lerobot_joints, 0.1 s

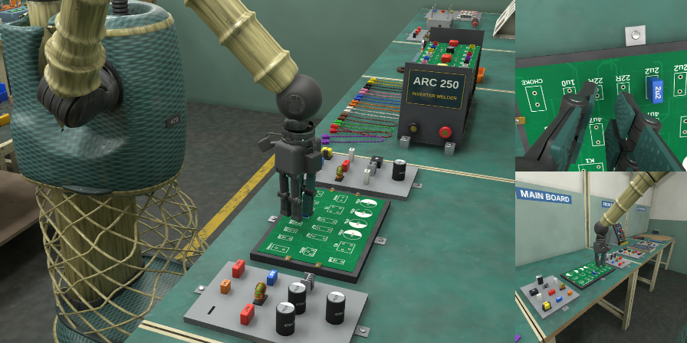R joints 151 13 7 110 -21 -43 31, 698 -245 60, 1 0 -100, 26 96 0, 20. Torso joints 454. Base. Camera 1155 -1192 639, -45 78 -43, 87 50 0
{"j1.pos": 150.7, "j2.pos": 12.7, "j3.pos": 7.3, "j4.pos": 110.0, "j5.pos": -21.5, "j6.pos": -43.2, "j7.pos": 31.4, "grip.pos": 18, "t1.pos": 453.7, "forward.pos": 0.0, "left.pos": 0.0, "turn_left.pos": 0.0}

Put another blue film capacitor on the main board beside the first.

{"j1.pos": 150.5, "j2.pos": 11.5, "j3.pos": -0.6, "j4.pos": 107.1, "j5.pos": -14.2, "j6.pos": -43.3, "j7.pos": 43.9, "grip.pos": 18, "t1.pos": 453.4, "forward.pos": 0.0, "left.pos": 0.0, "turn_left.pos": 0.0}
